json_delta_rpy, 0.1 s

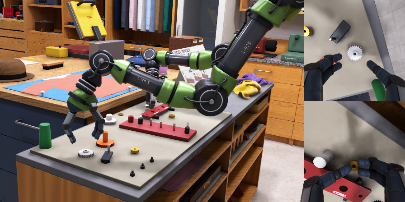R 642 -71 18, -1 1 -100, 59 -81 -1, 11, tips 0 -14 129, 12 14 130, -12 14 131. L 559 499 75, -3 -5 -100, 48 87 -6, 56, tips 0 37 146, 12 -36 146, -12 -36 146. Base. Camera -113 1282 480, 47 -84 -27, -87 -50 5

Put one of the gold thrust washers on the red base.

{"right": {"position": {"x": -4.5, "y": 6.3, "z": 10.7}, "grip": 0.00}}
